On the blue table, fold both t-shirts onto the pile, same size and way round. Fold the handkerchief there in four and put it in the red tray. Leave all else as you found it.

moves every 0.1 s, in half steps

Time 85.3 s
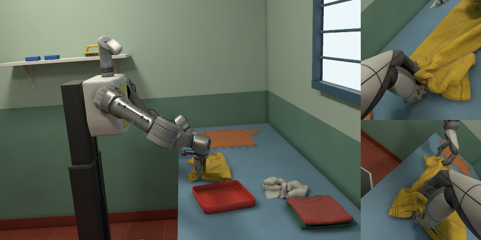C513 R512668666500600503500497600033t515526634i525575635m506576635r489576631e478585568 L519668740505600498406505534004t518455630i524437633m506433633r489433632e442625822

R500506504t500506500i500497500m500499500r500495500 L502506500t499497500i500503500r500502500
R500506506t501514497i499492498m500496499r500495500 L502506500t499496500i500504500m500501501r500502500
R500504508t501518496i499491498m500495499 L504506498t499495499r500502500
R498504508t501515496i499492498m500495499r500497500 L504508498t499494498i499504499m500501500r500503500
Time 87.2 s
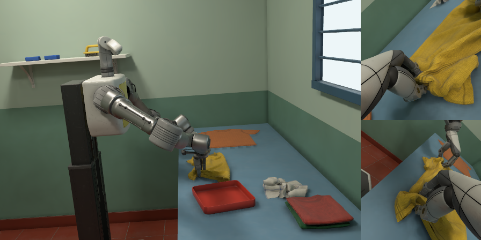C513 R512669670501600504500496600002t518544632i524561634m506564634r489561631e480587570 L520668739505600498406505534001t518456632i524440634m506437634r489440632e443625821

Rt500509497 Lt500490497
Rt500509497 Lt500490496i499506498
R498508500t500510497i499495498m500497499r500499500 Lt500490496i499507498r500501500
Rt500510497r500499500 Lt500490496
Rt500510496m500497499 Lt500490496
Rt500510496 L498508500t500489496
Rt500510496 Lt500489496
Rt500510496 Lt500489496
R500502500t500510496 L498502502500502502500t500489496m500502500
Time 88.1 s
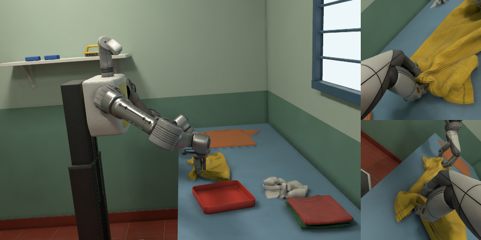C513 R513669670501600504500496600002t518544632i524560634m506563634r489560631e480587570 L520668739505600498406505534001t518456632i524440634m506437634r489441632e443625821

R500496498t500510496 L500496502502504502500t500489496
R504486498t500510497 L502486502502506502500t500489496m500503499
R506474498t500510497i499494498 L506474502502510504500t501489496
R510466499498500502500t500510497 L508466502500512504500t501489496
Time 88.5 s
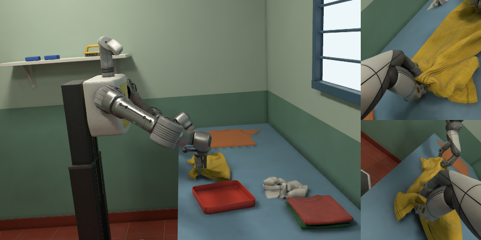C513 R514665670500600503500497600001t518544632i524561634m507563634r489560631e480585570 L521665740503600499408503540001t518456632i524440634m506438634r489441632e446621823

R516462499t500510497m500496499r500499500 L510464503500512502500t501489496
R522462499498500500500t500510496i499493498 L516466505502512502500t501489496
R524464499t500510496 L520468505502512502500t501489496
R528466498498500500500t500510496r500499500 L522468503500512502500t501489496
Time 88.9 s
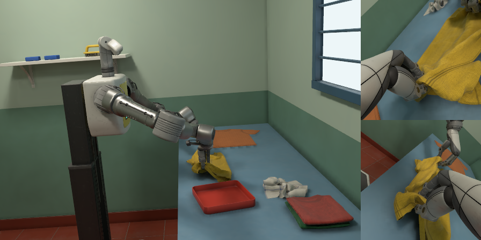C513 R519658670500600502500498600001t518545632i524561635m507563635r489559631e483579570 L525658740501600500412501548001t518455632i524439634m506438634r489441632e452614826

R530466498498500500500t500511496i499492497m500496498 L524470503500512502500t501489496
R532466498496500500500t500511496 L524470503500512502500t501489496
R532466500t500511496 L524470503502512502500t501489496
R532468500t500511496 L524470501502512500500t501489496r500501500
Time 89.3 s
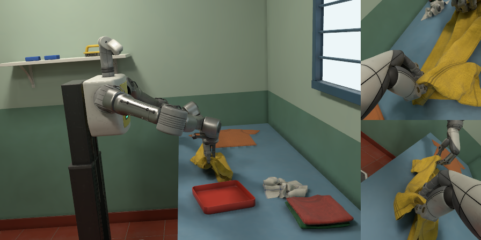C513 R526651670500600500500500600001t518544632i524561635m507562635r489558632e486574572 L530652741500600500417499555001t518455633i524439634m506438634r489441632e458607828

R530468498t500511496 L524470501500510500500t501489496
R530468498t500511496 L522470503500510500500t501489496
R528468498498500500500t500511496m499496499r500499500 L522470503500510500500t501489496i499508498
R528468498t500511496 L522472501500510500500t501489496
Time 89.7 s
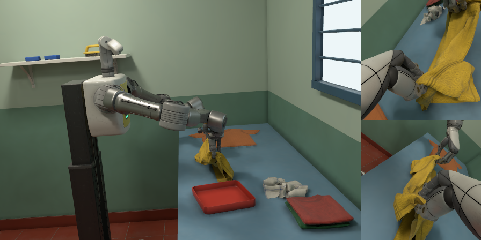C513 R533644669499600499500501600001t518545633i524561635m507563635r489558632e488571574 L536646742500600501421499562001t518455633i525440635m506438634r489442632e462600828

R530466500t500511496 L524470501500510500500t501489495i499508497m500503499
R532468500t501511496m500495498 L524470501500510500500t501488495i499508497
R530470498t501511496e515484515 L522472501498510500500t501488495
R528472498t501511496e513482513 L522474501498510500500t501488496
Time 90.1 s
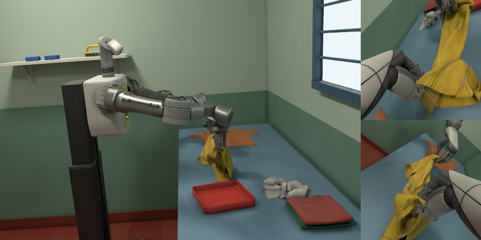C513 R540638669499600499500501600001t518544633i524561635m506562635r489557632e491567577 L541640742499600500426499567000t518456633i525440635m507438634r489442632e467595828

R524474499t501511496 L520474501500508500500t501488496e520474495
R520478499t501511496 L514478499500506500500t501488496e518478493
R514484499t501511496 L510484499500504500500t501488495r500501500e512486495
R506492498t501511496 L504494500t501488495m500504499e508496496
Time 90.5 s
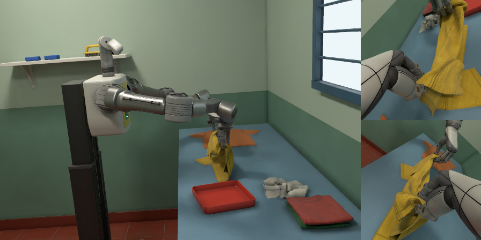C513 R544634669499600499500501600001t518544633i524561635m507562635r489557632e493565578 L544637742499600500429499570000t518455633i525440635m507438634r489443632e470590828

Rt501511496 Lt501488495
Rt501511496 L498498500t501488496
Rt501511496 Lt501488496
Rt501511496 Lt501488496i498509497
Rt501511496 Lt501487495
Rt501511495 Lt501487495
R498500500t501511495 Lt501487495r500501500
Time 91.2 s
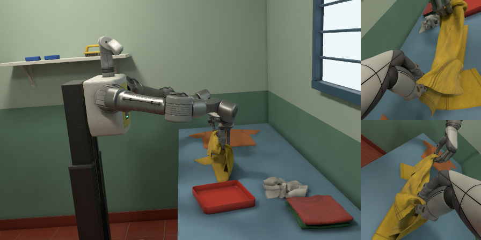C513 R544634669500600499500501600001t518544633i524561635m507562635r489557632e493565579 L544637742499600500429499570000t518455633i525440635m507438635r489443631e470590828

Rt501511496 Lt501487495
Rt501511496 Lt501487495
Rt501511496 Lt501487495
Rt501511496 Lt501487495
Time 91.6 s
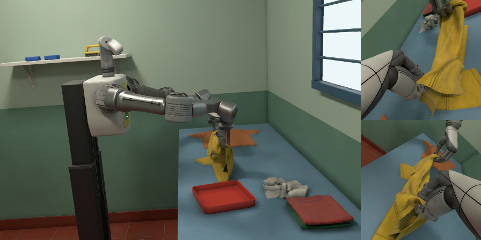C513 R544634669500600499500501600001t518544632i524561635m507562635r489557632e493565579 L544637742499600500429499570000t518455633i525440635m507438635r489444631e470590828

Rt501511496 Lt501487495
Rt501511496 Lt501487495
Rt501511496 L498498500500502498500t501487495
R498498500500500496500t501511496 L498498500500502496500t501487495
R496498500501500490500t501511496 L498496500500502492500t501487495
R496496498501500484500t501511496 L498494498501502488500t501487495
